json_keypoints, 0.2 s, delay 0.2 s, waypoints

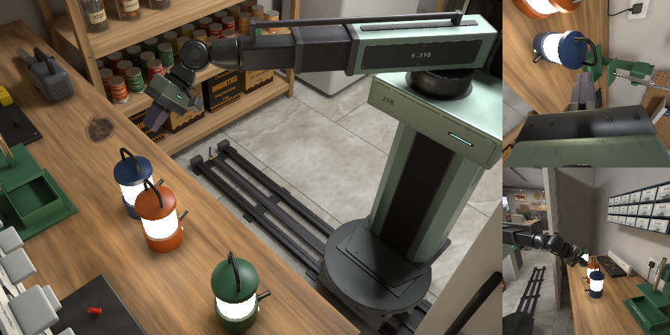R 678 -357 1131, 78 2 -62, 62 1 78, 0. Camera 1003 357 1751, -46 -52 -72, -75 67 -1
{"arm": {"points": [583.8, -359.5, 1205.7, 671.5, -357.2, 1123.2, 684.0, -357.0, 1138.8]}}

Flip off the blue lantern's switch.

{"arm": {"points": [583.8, -359.5, 1157.9, 671.5, -357.1, 1075.4, 684.1, -356.9, 1091.3]}}
